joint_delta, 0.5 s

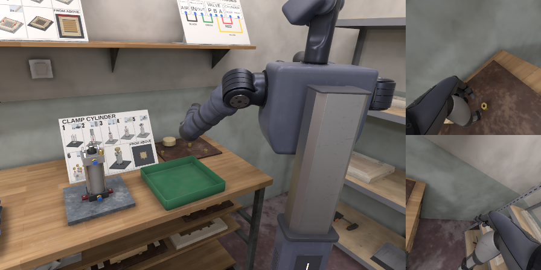R joints 84 33 -70 116 -125 102 -104, 522 -94 368, 0 0 -100, 100 -7 0, 96, tips 15 -12 123, 21 106 124, 4 106 125, -13 107 122, -28 104 102. L joints 37 30 -24 66 17 -63 37, 668 392 78, 0 0 -100, -90 -44 0, 16, tips 15 -25 124, 15 -69 126, 6 -43 74, -10 -40 66, -22 -39 60. Torso joints 808. Camera -750 363 647, 93 -3 -37, -2 -100 4

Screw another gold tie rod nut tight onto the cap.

L502493499484495510502499t500500500i500500500m500500500r500500499l500500500
